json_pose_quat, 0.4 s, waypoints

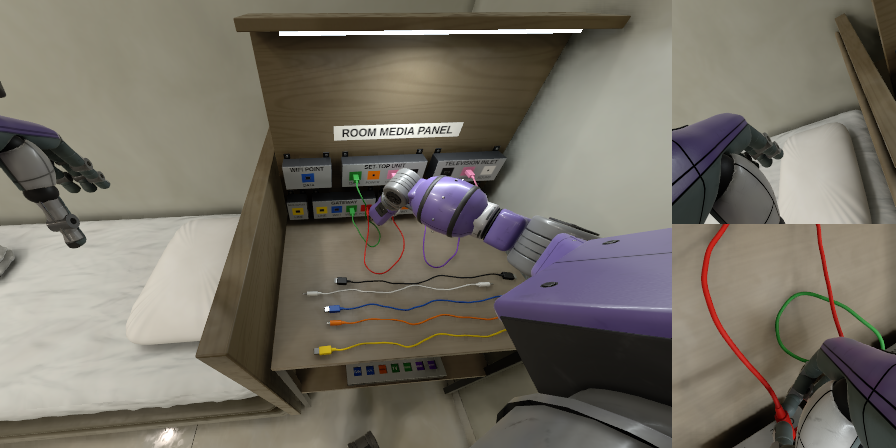R 536 -446 867, 40 -73 -56, 23 67 -71, 2, tips 18 34 106, 18 56 108, 6 45 62, -10 43 55. L 468 152 1187, 0 0 -100, -100 0 0, 96, tips 15 12 123, 21 -106 124, 4 -106 125, -13 -107 122. Base. Head -27 46. Camera 130 -36 1377, 62 -31 -72, -45 -89 0
{"right": {"position": [0.536, -0.446, 0.867], "rotation": [0.238, 0.019, 0.882, -0.407], "gripper": 0.002, "thumb": [0.018, 0.034, 0.106], "index": [0.018, 0.056, 0.108], "middle": [0.006, 0.045, 0.062], "ring": [-0.010, 0.043, 0.055]}, "left": {"position": [0.468, 0.152, 1.187], "rotation": [0.000, 0.707, -0.707, 0.001], "gripper": 0.096, "thumb": [0.015, 0.012, 0.123], "index": [0.021, -0.106, 0.124], "middle": [0.004, -0.106, 0.125], "ring": [-0.013, -0.107, 0.122]}, "base": [0.000, 0.000, 0.000], "head": [-0.467, 0.799]}

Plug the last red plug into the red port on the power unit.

{"right": {"position": [0.543, -0.450, 0.867], "rotation": [0.237, 0.020, 0.882, -0.406], "gripper": 0.000, "thumb": [0.018, 0.039, 0.104], "index": [0.020, 0.050, 0.105], "middle": [0.006, 0.045, 0.063], "ring": [-0.010, 0.042, 0.056]}, "left": {"position": [0.469, 0.153, 1.188], "rotation": [0.000, 0.707, -0.707, 0.000]}}
